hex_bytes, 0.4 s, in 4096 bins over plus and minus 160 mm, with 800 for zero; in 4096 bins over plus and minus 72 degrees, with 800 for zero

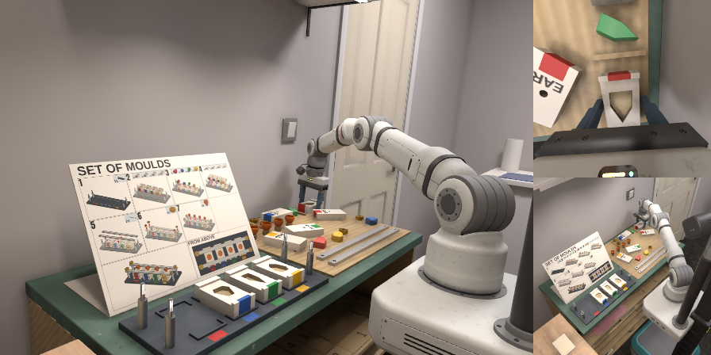R 190 378 1489, -6 100 5, -76 -8 65, 68. Base. Camera 1286, 1 18 98, 100 -6 0

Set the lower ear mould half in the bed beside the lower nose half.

8097FB7DD800800800852800800800
